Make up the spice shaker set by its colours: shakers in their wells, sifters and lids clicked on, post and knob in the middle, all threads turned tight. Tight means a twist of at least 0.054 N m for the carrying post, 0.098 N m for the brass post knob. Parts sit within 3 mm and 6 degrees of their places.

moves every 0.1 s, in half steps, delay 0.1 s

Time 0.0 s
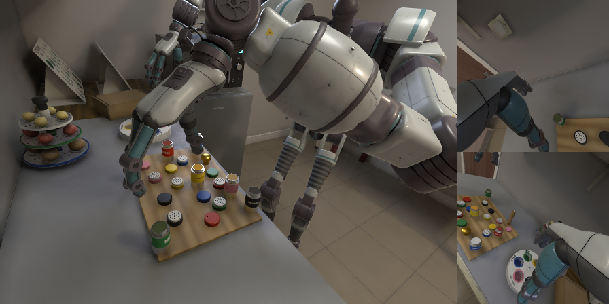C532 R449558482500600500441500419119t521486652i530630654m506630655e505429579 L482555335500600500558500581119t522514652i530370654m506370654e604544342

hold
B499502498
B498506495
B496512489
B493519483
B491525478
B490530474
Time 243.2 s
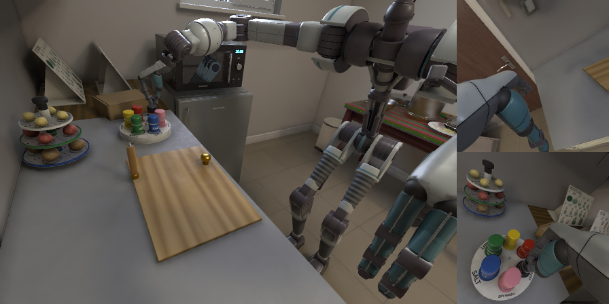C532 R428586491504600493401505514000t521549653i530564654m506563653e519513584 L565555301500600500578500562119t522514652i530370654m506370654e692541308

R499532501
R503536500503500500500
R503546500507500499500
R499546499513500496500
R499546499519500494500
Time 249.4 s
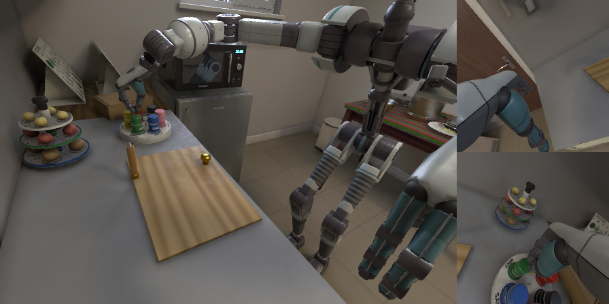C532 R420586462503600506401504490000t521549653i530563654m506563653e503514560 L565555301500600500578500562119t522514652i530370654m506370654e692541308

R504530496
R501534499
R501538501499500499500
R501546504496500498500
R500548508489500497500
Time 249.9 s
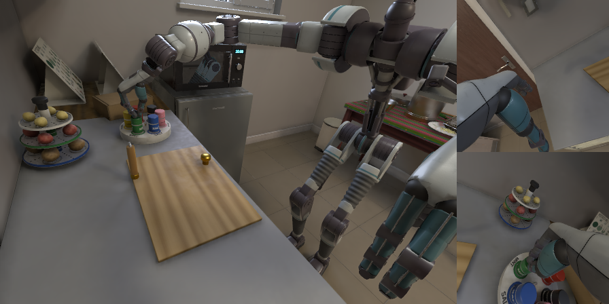C532 R420589460503600504401503490000t520548653i530562654m506563653e503515559 L565555301500600500578500562119t522514652i530370654m506370654e692541308

R497548511485500495500e512508522
R497546511487500495500e511502520
R500546506493500495500e505508509
R500546503497500497500e501512501
hold
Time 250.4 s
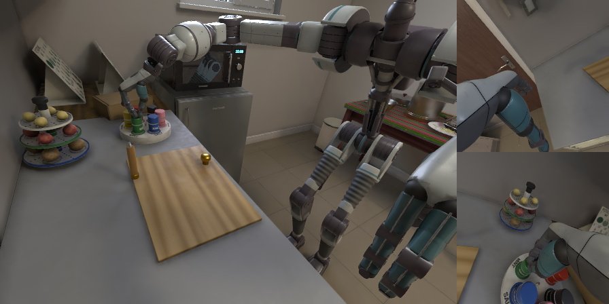C532 R420589461504600494401504490000t520548653i530562654m506563653e505515563 L565555301500600500578500562119t522514652i530370654m506370654e692541308

hold
hold
hold
R503522500507500505500
R503502497512500508500
R502490493511500509500t501498500i500505501m500506502
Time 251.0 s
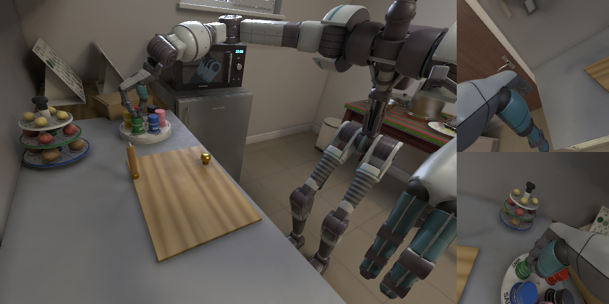C532 R421589461504600495401503490000t520549653i530562654m506563653e505515564 L565555301500600500578500562119t522514652i530370654m506370654e693541308

R502480487504498504500t501488501i500515502m500515502
R511470465501490501500t501483501i500520502m500519501
R519466441500482500500t500485500i500517500m500515500e484488471
R526474416500476500500e479488460
R526482402500472500500
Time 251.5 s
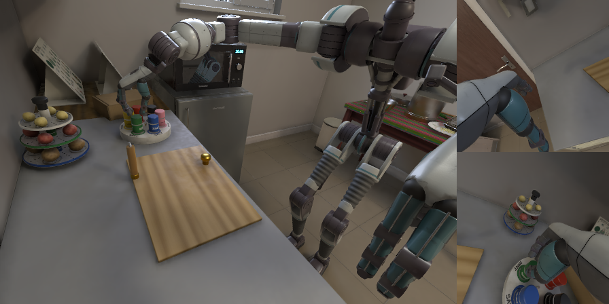C532 R423584454500600500401500483028t521534654i530582656m506582655e503514560 L565555301500600500578500562119t522514652i530370654m506370654e692541308

R528486395500468500500m500501500
R529490396500468500500
R531490398500468500500e477496440
R532488396499468499500e478494438
R531486395499468499500e480494437
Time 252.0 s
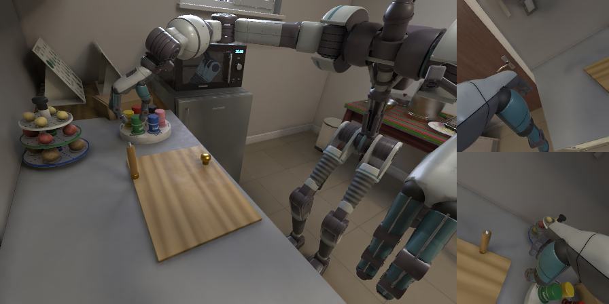C532 R430580429500600500409500458034t521530653i530585655m506585655e497513547 L564555301501600500578500562119t522514652i530370654m506370654e692541308

R529492396500468500500e481500436
R528494403500470500500e484500439
R524496412499474501500e487502441
R521504429497480500500e489504450
R516514447499486499500
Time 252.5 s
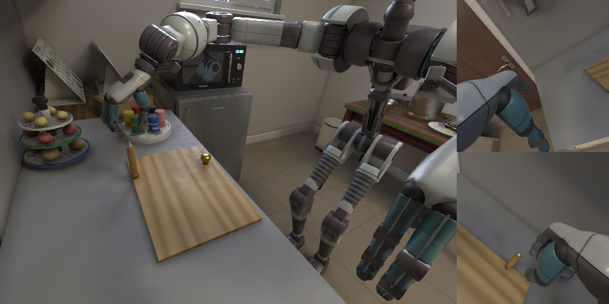C532 R437577404500600501424500436034t521530653i530585655m506585655e493513530 L564555301500600500578500562119t522514652i530370654m506370654e692541308

R510518469500492500500
R503512486
R500510497
R500506500
hold
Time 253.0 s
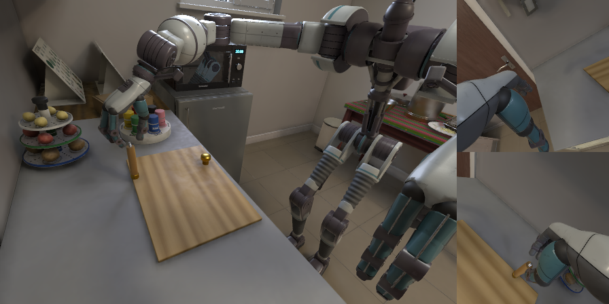C532 R439580396500600500428500430034t521530653i530585655m506585655e492514524 L564555301500600500578500562119t522514652i530370654m506370654e692541308

hold
hold
hold
R500510500
R500520500t500502500i500497499m500498499
R500536500t500505500i500495499m500496499
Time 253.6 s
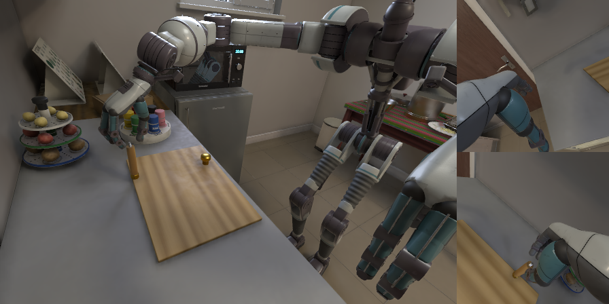C532 R439581396500600500428500430034t521530653i530585655m506585655e492514524 L564555301500600500578500562119t522514652i530370654m506370654e692541308

R500542500t501506499i500495499m500498499
R500538500t500501500i500500501m500500501
R500526500i500501500
Rt500507499i500496499m500498500
Rt500500501i500499500m500498500
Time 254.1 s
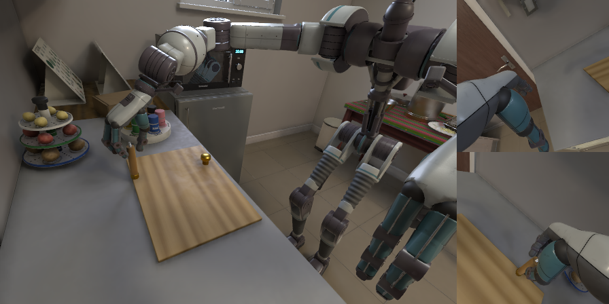C532 R439590396500600500428500431028t521534653i530582654m506583655e492518524 L564555301500600500578500562119t522514652i530370654m506370654e692541308

Rt500502500i500499500m500498499
Rt501507498i500495499m500496499
Rt500502500i500498500m500497500
Rt500502501i500498501m500496501
Rt499495501i500503501m500496501
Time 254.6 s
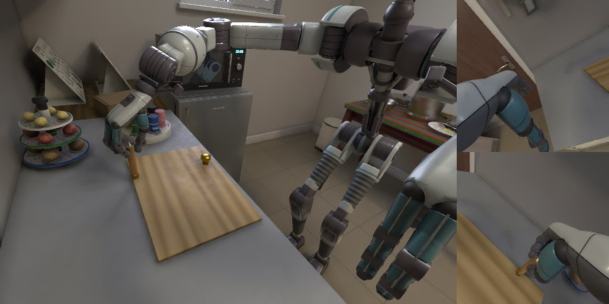C532 R439590396500600500428500431018t522540653i530577654m506578654e492519524 L564555301500600500578500562119t522514652i530370654m506370654e692541308

Rm500495500
Rt500507498i500496499m500498499
Rt501516496i500489497m500497498
Rt501513497i500491498m500498498
Rm500495497
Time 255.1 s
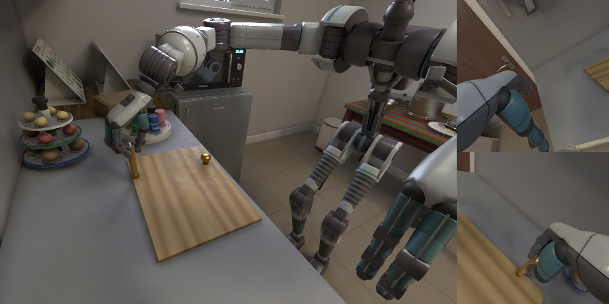C532 R439590396500600500428500431013t522542652i530574654m506576655e492519524 L564555301500600500578500562119t522514652i530370654m506370654e692541308

Rt501512497i499493498m500493497
Rt501515496i499492497
hold
Rt501515495i500491497m501493497
hold
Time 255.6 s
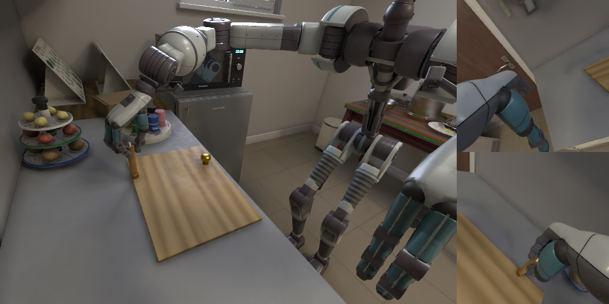C532 R439590396500600500428500431012t522542653i530574654m505576654e492519524 L564555301500600500578500562119t522514652i530370654m506370654e692541308

R500496500
R500490500
R499480501e500484503
R498470507
R495450524500496500500
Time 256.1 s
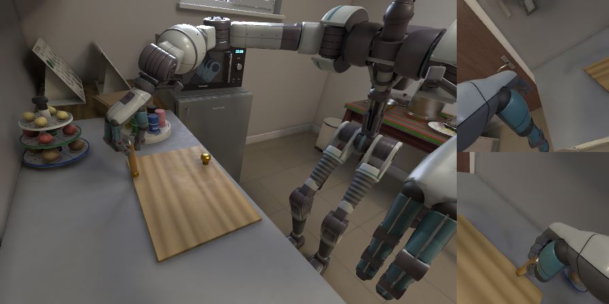C532 R439587396500600500428500431012t522542652i530574654m506576654e492518524 L564555301500600500578500562119t522514652i530370654m506370654e692541308

R493438545499492499500
R486436573499486499500t501516495i499490497m501492497
R482448596500482500500t501519494i499489496m501491497e520480583
R479460607500478500500t501521493i499487496e524484587
R479466610500478500500t501522492i499486495m500490496e527488584
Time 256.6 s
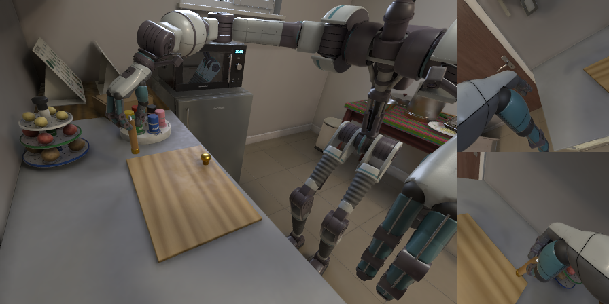C532 R436574412499600500436499423012t522542652i530573654m506576654e494513537 L564555301500600500578500562119t522514652i530370654m506370654e692541308

R479472610500478497500t502522492e530496582
R479470610500478497500i499487495e531496578
R479470610501476499500e530498568
R479470610501476499500e530498562
R479468610500478500500e532496561
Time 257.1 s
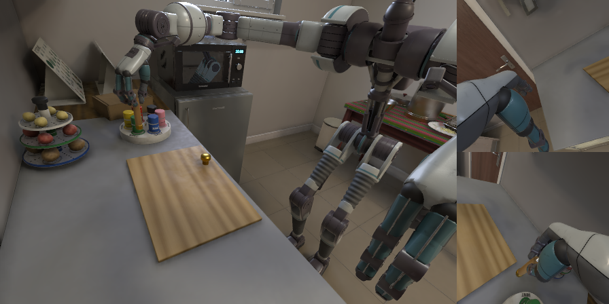C532 R431566439499600500453500412011t521542652i530573654m505576654e502511558 L564555301500600500578500562119t522514652i530370654m506370654e692541308

R479474612501478499500e530498556
R479472610501478499500e528498548
R479476607500478497500e525500539
R481494597500480497500e523500533
R483522584501484499500
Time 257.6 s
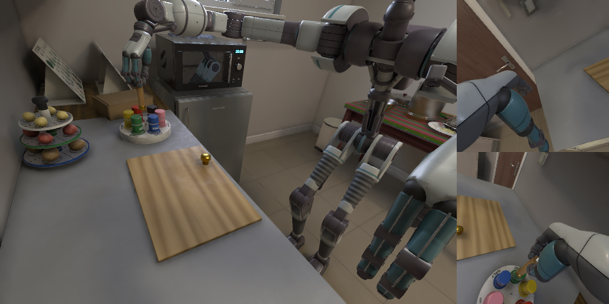C532 R426559467500600499470499404011t521542652i530573654m505576654e510510571 L564555301500600500578500562119t522514652i530370654m506370654e692541308

R488552555
R492566527
R500576508
R499564501t502516495i500491496m501492496
R500542500
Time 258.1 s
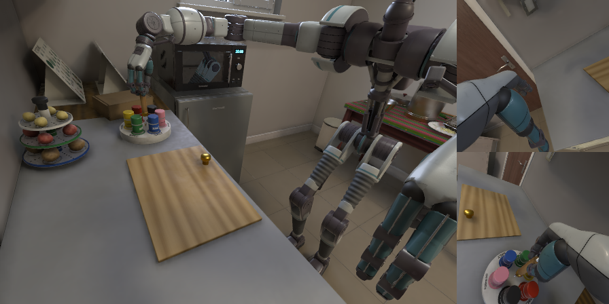C532 R424573477500600500476500403011t521542652i530573654m505576654e512513575 L564555301500600500578500562119t522514652i530370654m506370654e692541308

R501526499t502515496i499492497m501493497
R501512499t501516495i499491497m501492497
Rt501515495
hold
R500500500
hold
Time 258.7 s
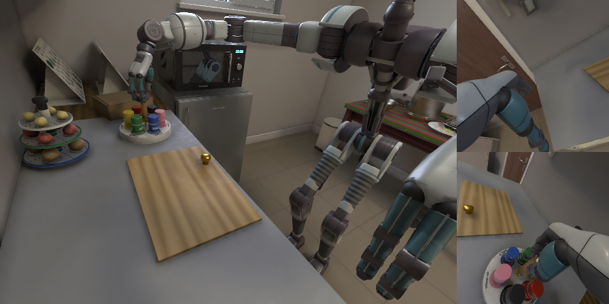C532 R424579477500600500475500403012t521542653i530573653m506576654e512515575 L564555301500600500578500562119t522514652i530370654m506370654e692541308

hold
R499502501
R497506500
R497512500
R497512500
R500510500
R500506500t502516495
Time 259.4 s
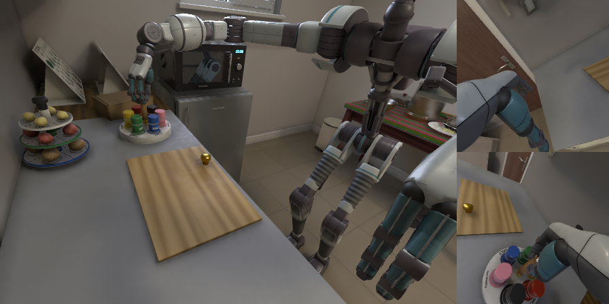C532 R424581477500600500475500403012t521542653i530573653m506576654e512515575 L564555301500600500578500562119t522514652i530370654m506370654e692541308

Rt502519494i500489497
Rt502521493i500488496m501490496
Rt502523492i499487495
hold
hold
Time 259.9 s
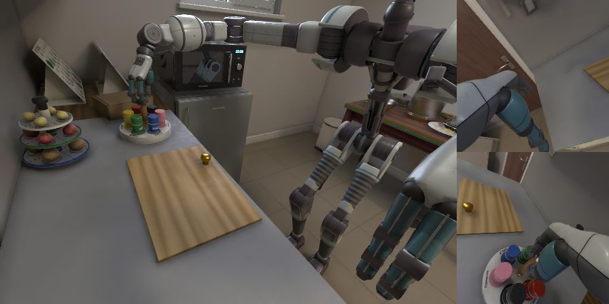C532 R423581477500600500475500403012t521542653i530573654m506576654e512516574 L564555301500600500578500562119t522514652i530370654m506370654e692541308

R500502500
R501504501
R503508500
R500508500
R500508500
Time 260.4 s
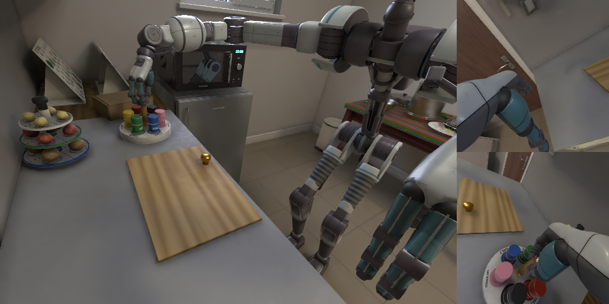C532 R424582477500600500475500403012t520542653i530573654m506576654e512516575 L564555301500600500578500562119t522514652i530370654m506370654e692541308

hold
R499504501
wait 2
R497504500500520500500t503520493i500489496m500491496e507490510
R496502498500542500500t503518494i500491497m500492497
R496500498500556500500t502517495i499492497m500493497
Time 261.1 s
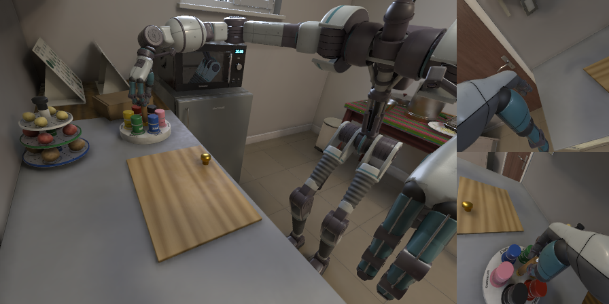C532 R424583477500600500475500403011t521542653i530572653m506575654e512515575 L564555301500600500578500562119t522514652i530370654m506370654e692541308

R496500498500558500500t502516495
R496500498500560500500t501515496i499492498m501494498
R497502500500564500500t501514496i500493498
R497502500500566503500m501495498
R497502500500570503500
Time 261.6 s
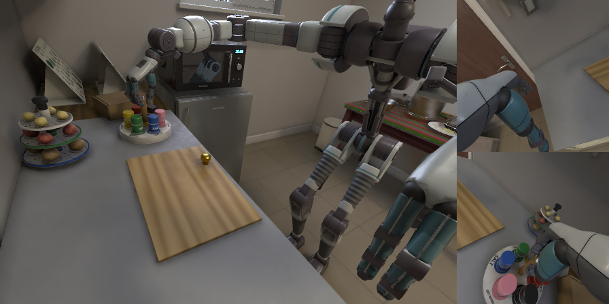C532 R424583476501600500428501431012t522541653i530573654m506575654e516514580 L565555301500600500578500562119t522514652i530370654m506370654e692541308

R496502501500574500500
R496502501500578500500
R496502501501586501500
R496502501501598501500
R496502501501606499500
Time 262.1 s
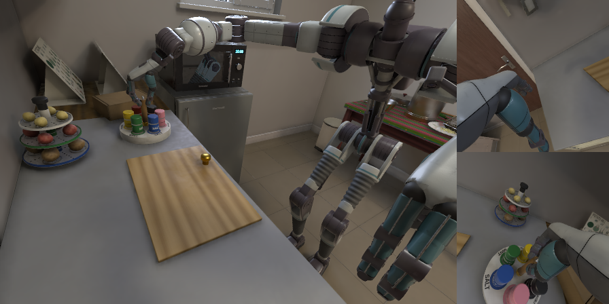C532 R423583476500600499401500490012t522541653i531573654m506575654e513515576 L564555301500600500578500562119t522514652i530370654m506370654e692541308

R496502501501610499500e447510410
R499502501503612500500t500513496e444506396
R499502501504614499500i499494498e447502391
R501502501504586499500t500506498i499497499m500498499
R501502501504544499500t501500500i501500500m500500501
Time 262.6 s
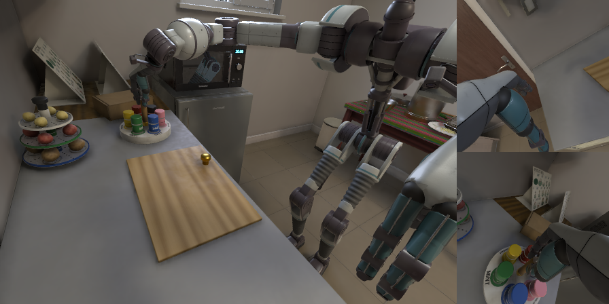C532 R422583476499600498435501576012t522541653i531573654m506575654e501517554 L564555301500600500578500562119t522514652i530370654m506370654e692541308

R501502501501512499500t500499500i500501500m500501500
hold
Rt499500500i500501500m500501500
Rt499499500i500501500m500502500
Rt499497500i500504500m500504500
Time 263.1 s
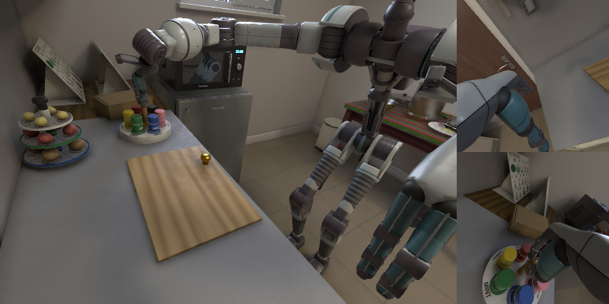C532 R422583477500600500451500587016t523539653i531575654m506576654e498518548 L564555301500600500578500562119t522514652i530370654m506370654e692541308

R501500499500498500500t499496500
Rt500498500
R500500500500498500500t500499500
R500500500500494500500i499501500
R500500500500482500500i499501500
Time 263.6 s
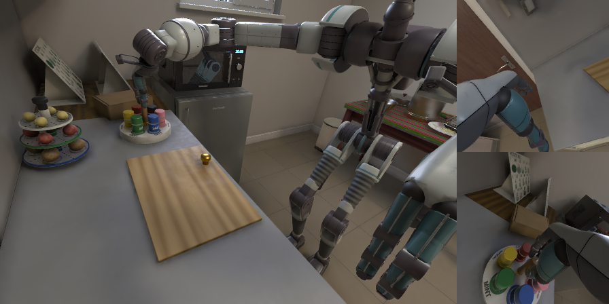C532 R422583477500600500450500587023t522536653i531579654m506580654e498518549 L564555301500600500578500562119t522514652i530370654m506370654e692541308

R500500500500446500500
R501500501500408500500t499500500i500501500e538486585
R503500503499388499500m500501500
R504498502497384500500
R504500502497390500500
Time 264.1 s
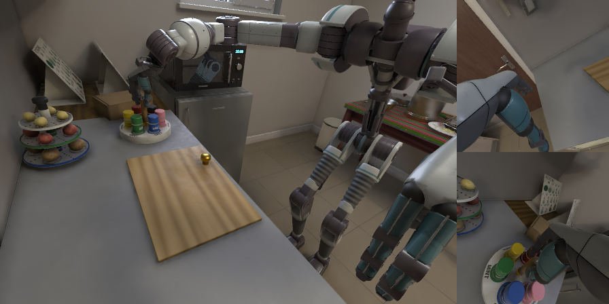C532 R422583476501600501412500548024t521535653i530580654m506580654e504516562 L564555301500600500578500562119t522514652i530370654m506370654e692541308

R503500500496396501500
R500498500496406501500
R500498503496418501500
R501498501497426500500e517490525
R501500501497430500500
